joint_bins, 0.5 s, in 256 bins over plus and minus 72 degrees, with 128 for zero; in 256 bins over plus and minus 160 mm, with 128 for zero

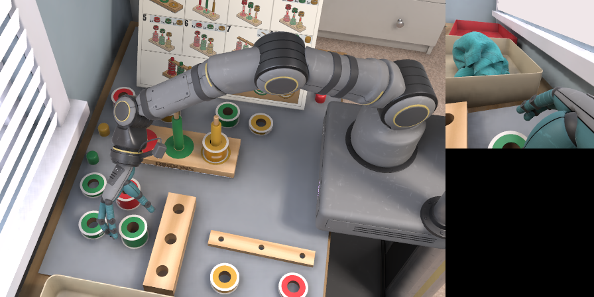R joints -16 60 -11 69 71 61 -66, 541 242 840, -44 39 -81, 67 74 -1, 78, tips 12 -6 105, 20 84 106, 6 85 105. Torso joints 526. Base. Camera 296 720 1848, 8 -56 -83, -99 -16 2

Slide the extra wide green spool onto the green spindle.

128 129 128 128 128 127 127 242 128 130 128 128 126 128 128 126 128 128 128 128 128
